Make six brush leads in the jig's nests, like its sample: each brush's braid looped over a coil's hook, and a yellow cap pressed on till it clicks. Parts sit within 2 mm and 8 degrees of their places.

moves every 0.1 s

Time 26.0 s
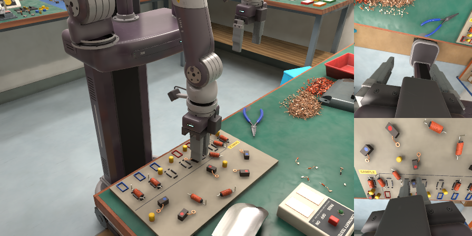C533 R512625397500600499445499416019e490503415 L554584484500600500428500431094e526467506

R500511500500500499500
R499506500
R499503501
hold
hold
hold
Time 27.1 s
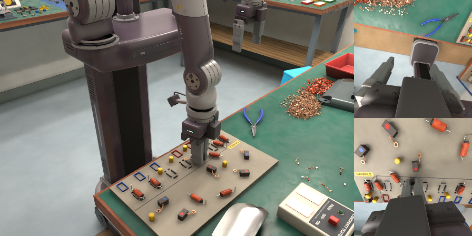C533 R512628397500600500445500416011e491506413 L554584484500600500428500431094e526467506

R500484500
R498481500500504500500
R494486500500511500500
R490493498501522500500
R485495496501534500500
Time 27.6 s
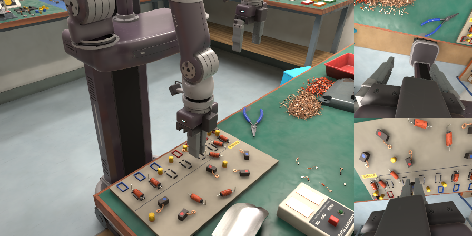C533 R510621396501600500427501431011e488500415 L554584484500600500428500431094e526467506

R482496495500543500500
R481496495500547500500
R480496496500547500500
R480497495500547501500
R481498495500547501500
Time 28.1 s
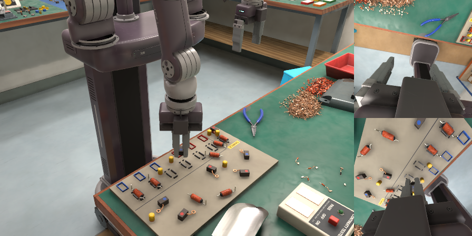C533 R500620392500600500401500510011e482498412 L554584484500600500428500431094e526467506

R480499495500548500500e491496491 Le500501500
R480499495500548500500
R480499496500548500500
R481499496500547500500
R481500495500547500500
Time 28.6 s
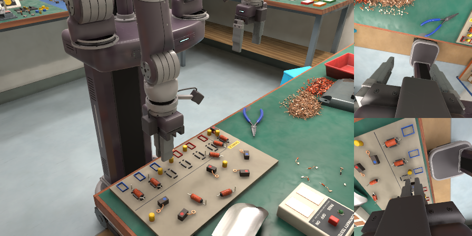C533 R490619390501600500445500584011e476496408 L554584484500600500428500431094e526467506

R481500495500548500500
R481500495500547500500
R481501495500547500500
R480501495500548501500
R481502496500546501500
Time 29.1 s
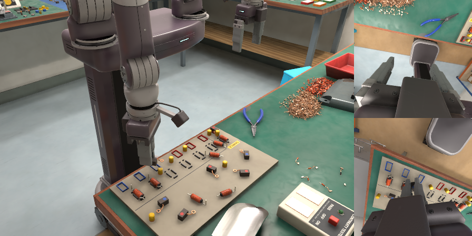C533 R479620386500600500530500595011e470496404 L554584484500600500428500431094e526467506

R482502496500544500500
R485504497500537500500
R489506498500526500500
R493506499499515500500
hold
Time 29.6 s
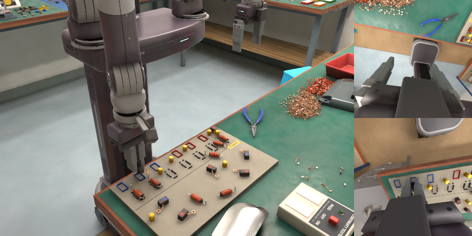C533 R474623385501600500572500569011e465498401 L554584484500600500428500431094e526467506

hold
R500499501
R500499501500500500500
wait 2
R500501501
R499502501
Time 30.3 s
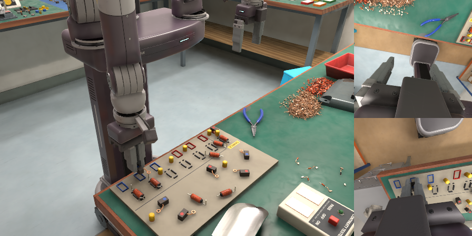C533 R474624385501600500572500569011e466498400 L554584484500600500428500431094e526467506

R499503501500500501500
R500503500
R500503500500500500500
R500504501
R499505501
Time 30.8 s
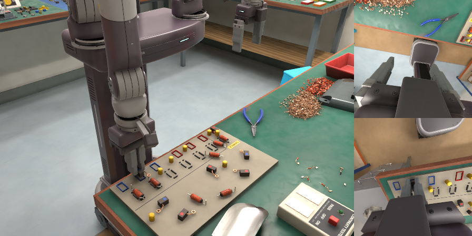C533 R474626385500600500572500569011e466500399 L554584484500600500428500431094e526467506

R499505501
R500503500
R500502501
R500501501
hold
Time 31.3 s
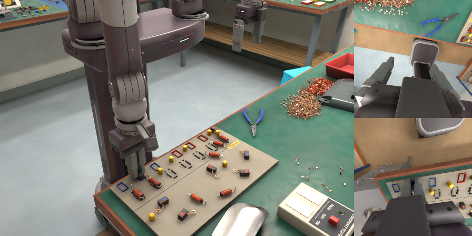C533 R474628385500600500572500569011e467502398 L554584484500600500428500431094e526467506

hold
R500500500500500500510
R500500500500500500508
hold
R499499501
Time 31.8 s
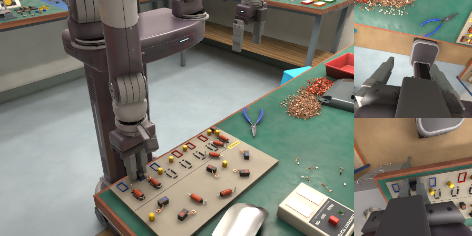C533 R474628384500600500572500569019e467503398 L554584484500600500428500431094e526467506

R499493501
R499483501
R506479502500496500500
R518482504500489500500
R528490505500484500500
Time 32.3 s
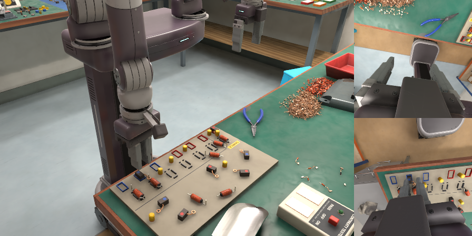C533 R479620386500600500565500576019e468497402 L554584484500600500428500431094e526467506

R530499505500482500500
R523503504500486500500
R511502502
hold
R499499501500500499500
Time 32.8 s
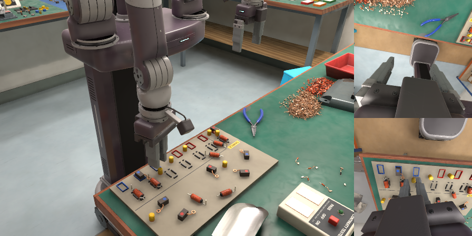C533 R487621387500600500552501585019e474498405 L554584484500600500428500431094e526467507

hold
hold
hold
R500505501
R500510501
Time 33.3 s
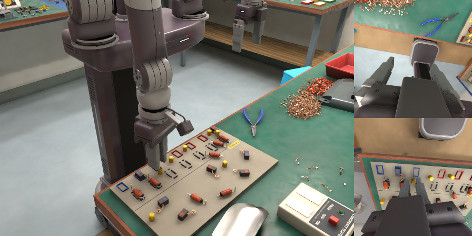C533 R487623387500600500552500586019e474498404 L554584484500600500428500431094e526467506

R500511500
R499509500500500500500
R499506501
R499503501
hold
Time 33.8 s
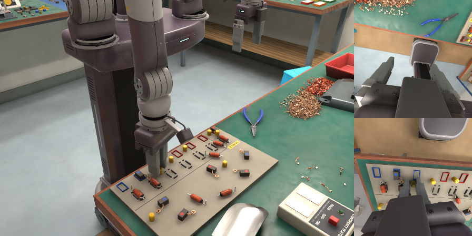C533 R486627387500600500552500585019e476502402 L554584484500600500428500431094e526467507

hold
hold
R500499500500500500488
hold
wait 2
R500494501
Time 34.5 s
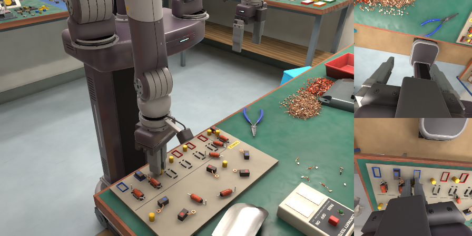C533 R487627387500600500552500585011e476502402 L554584484500600500428500431094e526467507

R500484501
R496480499
R489485495
R486494491
R486500491
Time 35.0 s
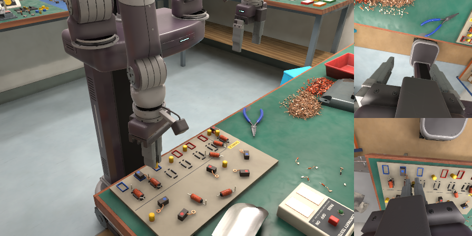C533 R483620384500600500552500585011e471497404 L554584484500600500428500431094e526467506

R489503493
R493504496
R496503498
hold
hold
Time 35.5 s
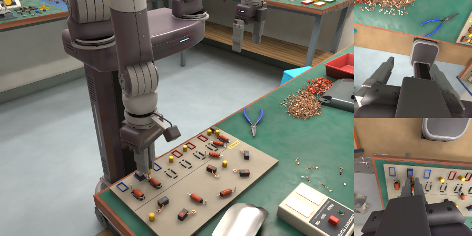C533 R480622382500600500552500585011e469498401 L554584484500600500428500431094e526467507

hold
R500500501
R499501501
R499502501
R499502501
R500502501
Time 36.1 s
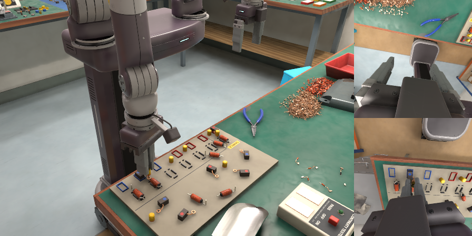C533 R480623382500600500552500585011e469499401 L554584484500600500428500431094e526467507

R500502501
R500502501
R499502500
R499502500
R499503501
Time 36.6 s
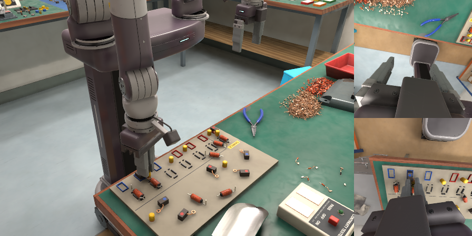C533 R480624382500600500552500586011e470500400 L554584484500600500428500431094e526467507

R500502501
R500501501
hold
hold
R500499501500500500510
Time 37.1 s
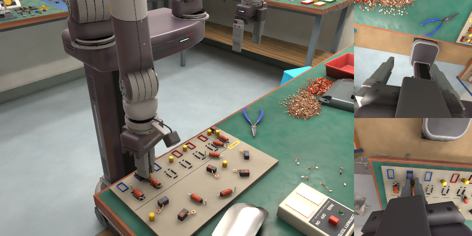C533 R480625382500600500552500585011e470501400 L554584484500600500428500431094e526467507

R500499501500500500508
hold
hold
R499497500
R499492500
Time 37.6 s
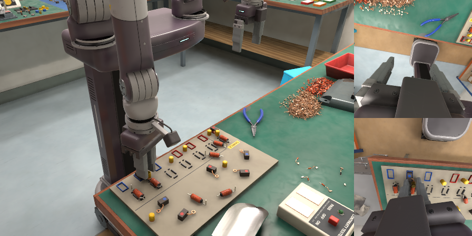C533 R480625382500600500552500585019e470501400 L554584484500600500428500431094e526467507

R502491503
R507495508
R508500509
R504503505
R500503502
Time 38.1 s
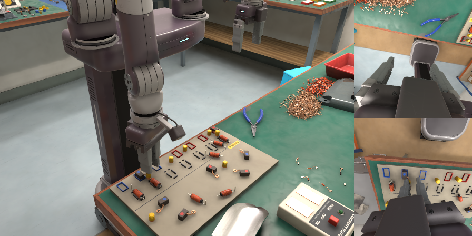C533 R482624384500600500552500586019e472500402 L554584484500600500428500431094e526467506

hold
hold
hold
R500502501
R500505501
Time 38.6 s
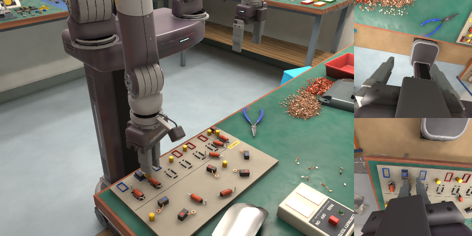C533 R482624384500600500552500585019e472500402 L554584484500600500428500431094e526467506

R499507501
R499509501
R499510501
R499510501
R499511501
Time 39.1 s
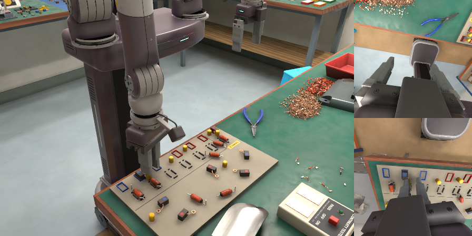C533 R482624384500600498552501585019e472500402 L554584485500600500428500431094e526467506

hold
hold
hold
hold
hold
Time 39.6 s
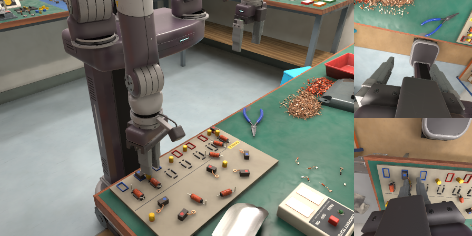C533 R482624384500600498552502585019e472500402 L554584485500600500428500431094e526467506

R500509501
R500501501
R501493500
R508487495
R517485488501501499500
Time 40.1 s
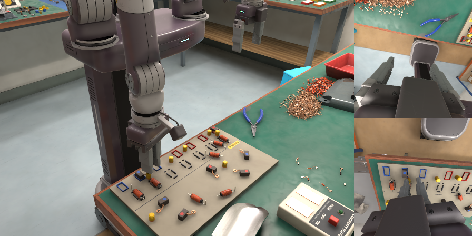C533 R484622383500600500552500585019e472498403 L554584484500600501428500431094e526468507

R528489479500502500500
R537493472500503500500
R541498469500504499500
R541502469500504499500
R533504475
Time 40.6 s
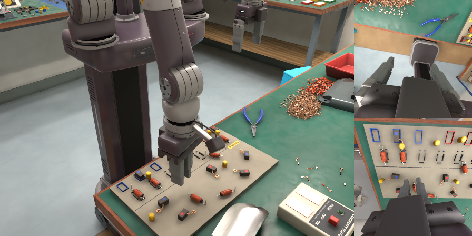C533 R503619369500600500557500582019e479504401 L554584484500600500428500431094e526467507

R523505483499502499500
R512504491
hold
hold
hold
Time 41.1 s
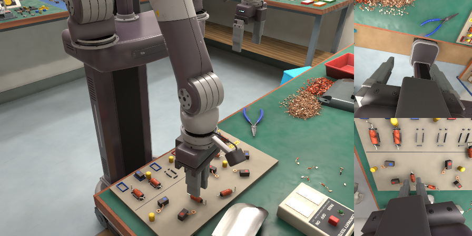C533 R509621365501600500558500581019e482509399 L554584484500600500428500431094e526467507

R499507501
R499514501
R499515501
R499510500
R499506500
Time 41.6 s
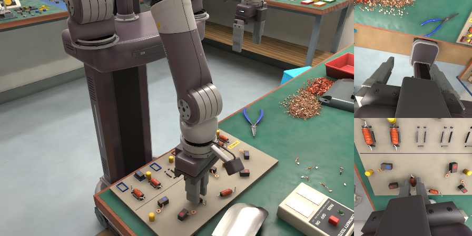C533 R509627365501600500558500581019e483513398 L554584484500600500428500431094e526467507

R500503501
R500501501
hold
hold
R499500501500500500489
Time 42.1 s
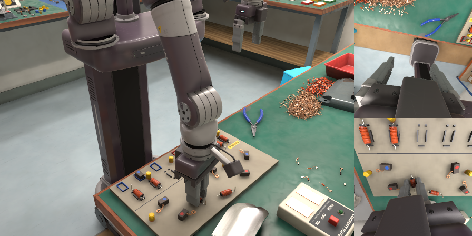C533 R509628364501600500558500581017e484514397 L554584484500600500428500431094e526467507

hold
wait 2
R499498501500500500496
R499489501
R500480501500499500500
R499482502500493500500
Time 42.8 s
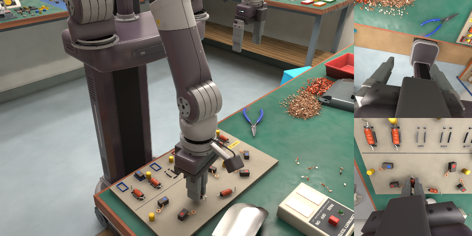C533 R509624365501600500558500582011e483511398 L554584484500600500428500431094e526467507

R497490504500484501500
R495494507500472501500
R493495510500462500500
R492496512500456500500
R492496512500454500500
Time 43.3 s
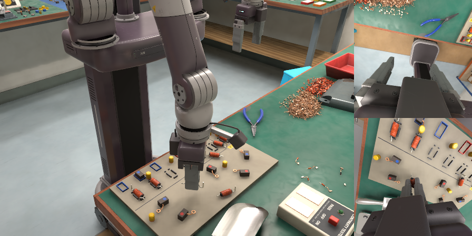C533 R506620368500600499506501600011e481506401 L554584484500600500428500431094e526467507

R492497512500454500500
R492498512500453500500
R492499512500453500500
R491499513500454500500
R492499512500454500500
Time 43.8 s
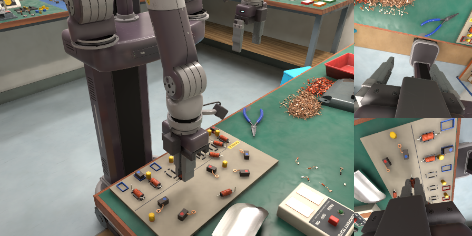C533 R502620375501600499428501570011e480502403 L554584484500600500428500431094e526467507

R491500512500453501500
R492500512500453501500
R492500512500454500500
R492501512500453500500
R492501512500454501500
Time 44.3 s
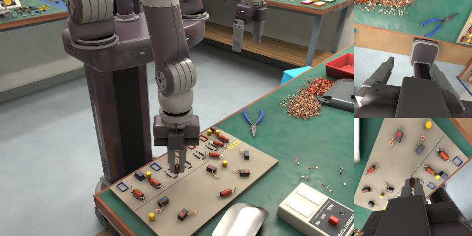C533 R498620381501600500400501491011e479500405 L554584484500600500428500431094e526467507

R492501512500456501500
R492502511500459500500
R494504508500469500500
R496504505500480500500
R498503503500490500500
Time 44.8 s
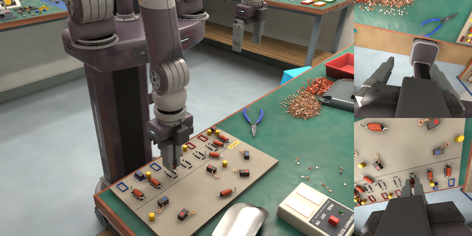C533 R495622385500600500426500433011e478500406 L554584484500600500428500431094e526467507

hold
hold
R499499501500500500500
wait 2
R500503500
R500508500
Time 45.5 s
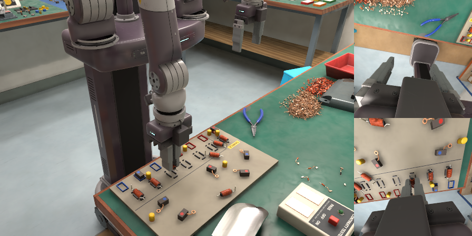C533 R495623385500600500428500431011e479501406 L554584484500600500428500431094e526467507

R500509501
R500506500
R500505500
R499504501
R499502501
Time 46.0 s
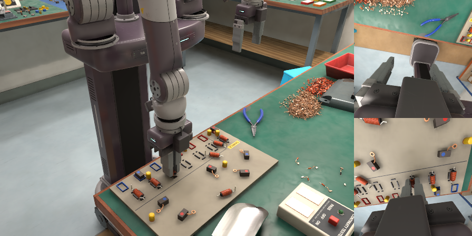C533 R495627385500600500428500431011e480504404 L554584484500600500428500431094e526467507

R499501501
hold
hold
R500500500
hold
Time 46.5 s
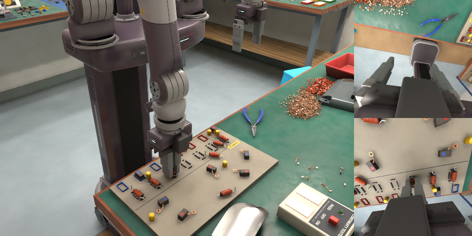C533 R495628385500600500428500431011e480505404 L554584484500600500428500431094e526467507

R500500500500500500510
R500500501500500500508
hold
R499499501
R499497501
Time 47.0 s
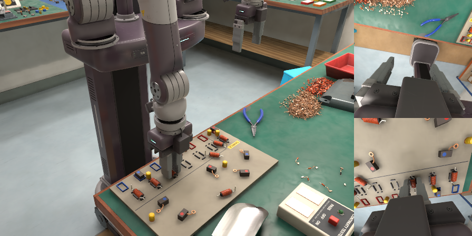C533 R495628385500600500428500431019e480505404 L554584484500600500428500431094e526467507

R499488500
R499480500
R499482498500506500500
R500488494500514500500
R499493489500525500500
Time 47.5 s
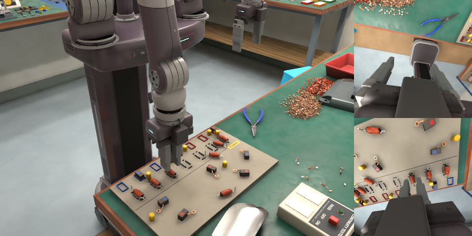C533 R495621384500600500419500442019e478500406 L554584484500600500428500431094e526467507

R498494485500533500500
R498495483500538500500
R498497483500540500500
R498498483500540500500
R498499483500540500500
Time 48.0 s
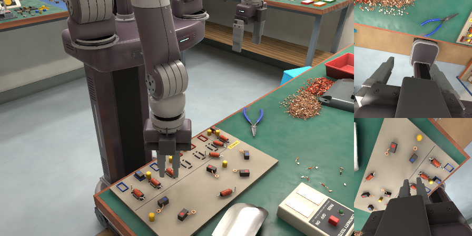C533 R494619374500600500400500509019e475500402 L554584484500600500428500431094e526467507

R498500482499541500500
R498501482499540500500
R498502483500538499500
R499502485500535499500
R499502489499527500500
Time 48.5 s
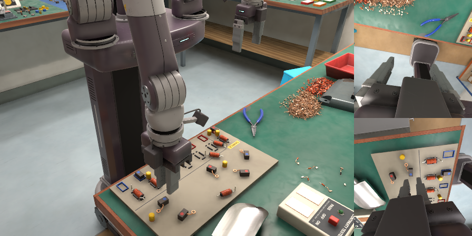C533 R493620365501600500429500571019e474504398 L554584484500600500428500431094e526467507

R499501493499517500500
R499501497500508500500
hold
hold
hold
R500506501499500500500
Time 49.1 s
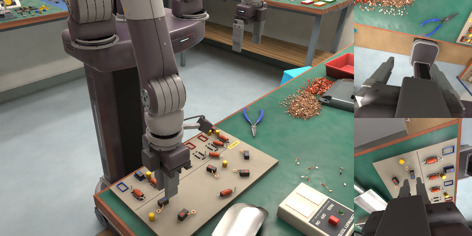C533 R493621364500600500437500578019e473505397 L554584484500600500428500431094e526467507

R500513501
R500514501
R499511501
R499506501
R499503501
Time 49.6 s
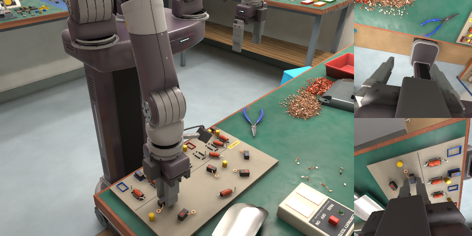C533 R493627364500600500437500578019e475510395 L554584484500600500428500431094e526467507

hold
hold
hold
R500499501500500500481
hold
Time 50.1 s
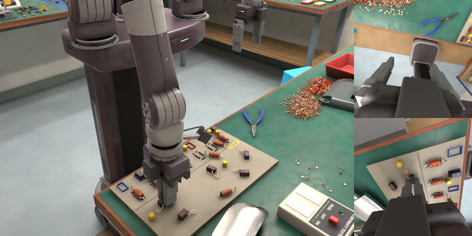C533 R493628364500600499437501578011e475510395 L554584484500600500428500431094e526467507

hold
hold
R500493500
R500483500
R499480503500497500500
R497486507500490500500
